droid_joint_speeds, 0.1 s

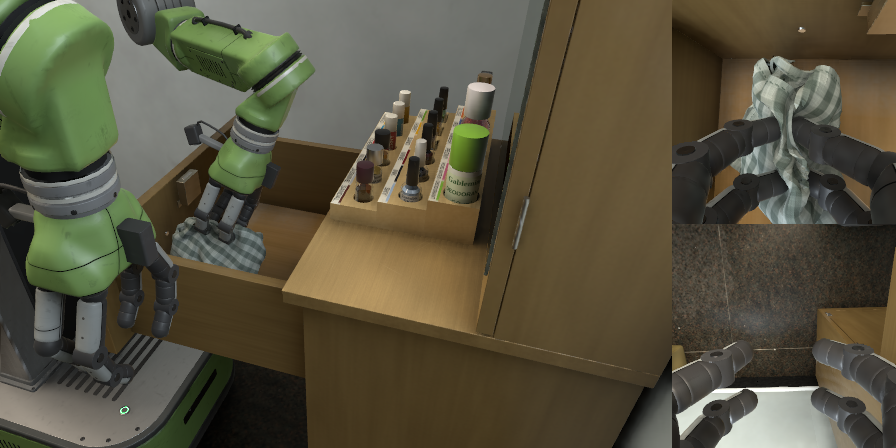R joints 24 -13 61 66 117 151 4, 453 -362 212, 0 0 -100, 0 100 0, 37, tips 19 -27 147, 18 27 147, -18 26 147, -18 -27 146. L joints -30 -4 49 49 68 -133 -8, 376 -64 110, -34 -17 -92, -4 98 -17, 2, tips 19 10 145, 18 -8 145, -18 -3 140, -18 13 145. Torso joints 622. Base. Camera 725 -612 564, -24 78 -57, 95 30 1

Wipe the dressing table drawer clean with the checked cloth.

[0.00, -0.01, 0.00, 0.01, 0.00, 0.00, 0.00, 0.70, 0.000, 0.000, 0.000, 0.000, 0.000, 0.000, 0.000, 0.000, 0.000, 0.000, 0.000, 0.000, -0.01, -0.43, -0.07, 0.94, -1.13, 0.42, -0.46, 1.00, 0.000, 0.000, 0.000, 0.000, 0.000, 0.000, 0.000, 0.000, 0.000, 0.000, 0.000, 0.000, 0.000, 0.000, 0.000, 0.00]
